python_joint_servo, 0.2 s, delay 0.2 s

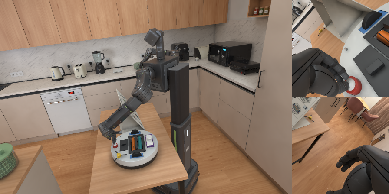R joints 89 69 -81 84 115 -72 -48, 530 -351 1169, 0 0 -100, 50 86 0, 45, tips 13 10 104, 20 68 105, 6 68 105, -8 34 56, -18 33 50. L joints 86 132 -124 90 137 -60 -114, 91 561 948, 0 1 -100, -70 71 0, 2, tips 13 -32 104, 20 -46 105, 6 -47 105, -8 -34 55, -18 -33 50. Torso joints 844. Base. Camera -694 1095 1661, 60 -69 -41, -78 -61 -11
right.servo_j([1.559, 1.212, -1.421, 1.474, 2.015, -1.252, -0.829])
right.gripper.move(0.045)
right.move_thumb(0.013, 0.010, 0.104)
right.move_index(0.020, 0.068, 0.105)
right.move_middle(0.006, 0.068, 0.105)
right.move_ring(-0.008, 0.034, 0.056)
right.move_little(-0.018, 0.033, 0.050)
left.servo_j([1.507, 2.305, -2.170, 1.569, 2.387, -1.055, -1.994])
left.gripper.move(0.002)
left.move_thumb(0.013, -0.032, 0.104)
left.move_index(0.020, -0.046, 0.105)
left.move_middle(0.006, -0.047, 0.105)
left.move_ring(-0.008, -0.034, 0.055)
left.move_little(-0.018, -0.033, 0.050)
torso.move(0.844)
base.move(0.000, 0.000, 0.000)

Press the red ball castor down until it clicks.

right.move_middle(0.005, 0.068, 0.105)
right.move_little(-0.018, 0.033, 0.049)
left.servo_j([1.526, 2.296, -2.193, 1.546, 2.392, -1.062, -2.005])
left.gripper.move(0.003)
left.move_thumb(0.012, -0.032, 0.105)
left.move_index(0.020, -0.048, 0.105)
left.move_middle(0.006, -0.046, 0.105)
left.move_ring(-0.008, -0.033, 0.055)
left.move_little(-0.018, -0.033, 0.049)
